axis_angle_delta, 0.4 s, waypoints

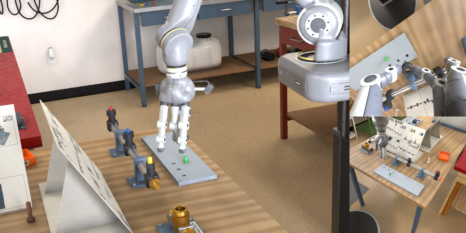R 480 -25 146, 0 0 -100, 47 88 0, 26, tips 0 -26 175, 30 99 175, 0 23 178, -30 104 173. Base. Camera 786 1535 735, -17 -93 -32, -98 21 -7

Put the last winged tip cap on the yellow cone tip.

position: 4.4 3.8 1.6; rotation: 0.00 0.00 1.00 45.4; gripper: 1.2; thumb: 0.0 1.1 -0.4; index: 0.0 0.0 0.0; middle: 0.0 -1.7 -0.6; ring: 0.0 -0.5 0.2
base: 0.0 0.0 0.0
